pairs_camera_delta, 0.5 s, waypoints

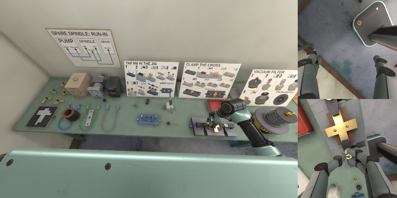R 404 160 675, 0 54 84, -29 81 -51, 2, tips 0 -10 146, 12 9 147, -12 9 147. L -328 420 654, 0 54 84, 75 56 -36, 126, tips 0 75 145, 12 -74 147, -12 -74 147. Base. Camera 1609, 0 -54 -84

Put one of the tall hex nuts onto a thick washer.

R: position x=+1 y=+4 z=+6 grip=-2 thumb thumb_x=+0 thumb_y=+4 thumb_z=-1 index index_x=+0 index_y=-4 index_z=-2 middle middle_x=+0 middle_y=-4 middle_z=-2 | base forward=+0 left=+0 turn_left=+0.0
